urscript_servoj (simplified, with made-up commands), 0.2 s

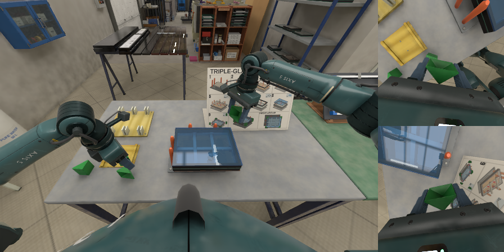R joints 85 35 -84 78 -93 92 -76, 546 -197 179, -1 3 -100, 88 48 0, 58. L joints 38 56 -40 133 -111 100 16, 354 212 149, 13 -12 -98, -71 -71 0, 58. Torso joints 468. Base. Head 0 45. Camera 110 0 549, 71 0 -71, 0 -100 0
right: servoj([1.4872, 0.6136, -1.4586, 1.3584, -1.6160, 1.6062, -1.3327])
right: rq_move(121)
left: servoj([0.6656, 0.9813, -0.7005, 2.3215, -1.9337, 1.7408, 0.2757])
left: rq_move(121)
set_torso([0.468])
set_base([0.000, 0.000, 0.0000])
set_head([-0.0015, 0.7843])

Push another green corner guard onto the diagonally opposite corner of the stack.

right: servoj([1.4308, 0.6203, -1.4838, 1.3107, -1.6492, 1.5454, -1.5447])
right: rq_move(149)
left: servoj([0.6886, 0.8352, -0.8269, 2.3329, -2.0499, 1.7768, 0.4013])
left: rq_move(151)
set_torso([0.467])
set_base([0.000, 0.000, 0.0001])
